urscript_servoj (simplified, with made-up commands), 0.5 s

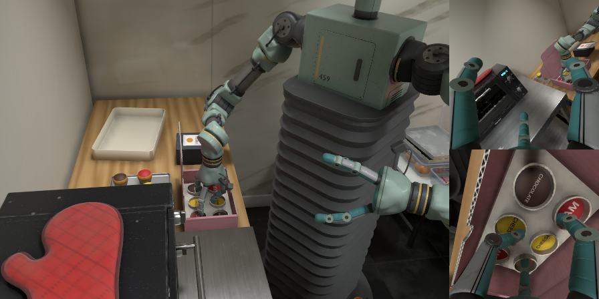R joints 20 33 -40 111 81 -126 127, 385 -222 28, 3 -2 -100, 79 -61 4, 74, tips 0 -6 145, 55 33 148, -55 33 147. L joints 59 77 -76 115 -12 38 152, 453 201 388, 34 -94 -7, -94 -33 -4, 142, tips 0 82 147, 71 -41 147, -71 -41 147. Torso joints 496. Base. Camera 1061 483 870, -60 -58 -55, -70 71 3
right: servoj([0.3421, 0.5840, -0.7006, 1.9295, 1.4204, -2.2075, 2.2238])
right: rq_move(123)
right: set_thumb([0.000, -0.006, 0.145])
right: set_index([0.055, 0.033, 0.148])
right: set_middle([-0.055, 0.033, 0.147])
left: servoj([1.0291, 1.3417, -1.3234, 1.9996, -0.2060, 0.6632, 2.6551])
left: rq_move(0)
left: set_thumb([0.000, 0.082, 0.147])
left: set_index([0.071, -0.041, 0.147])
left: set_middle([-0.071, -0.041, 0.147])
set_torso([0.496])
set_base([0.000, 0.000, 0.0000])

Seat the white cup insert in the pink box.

right: servoj([0.3279, 0.5753, -0.6975, 1.9120, 1.3827, -2.1789, 2.1927])
right: rq_move(150)
right: set_thumb([0.000, -0.006, 0.144])
right: set_index([0.055, 0.032, 0.148])
right: set_middle([-0.055, 0.032, 0.147])
